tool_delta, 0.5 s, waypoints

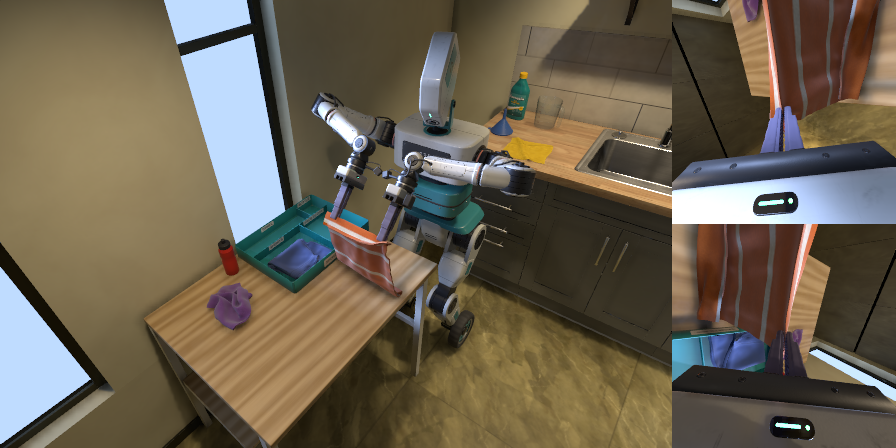R -61 844 1119, -44 74 -51, -49 -67 -56, 4. L 88 844 989, -45 74 -51, 48 68 56, 4. Base. Camera 1132, -4 62 79, 100 7 0

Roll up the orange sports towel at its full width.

R500563441477500500496 L500438441522500500496 B500500500
